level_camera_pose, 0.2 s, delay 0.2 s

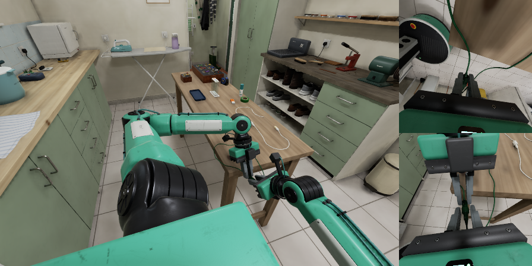R 209 530 408, -29 67 69, 87 -12 48, 23. L 192 535 441, 21 89 -40, 89 -1 46, 13. Camera 567, 0 60 80, 100 0 0
R552633352471567569587488548023 L548634360521589460589499546013

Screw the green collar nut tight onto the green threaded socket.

R551633351500544590537417541023 L548634360521589460589499546000
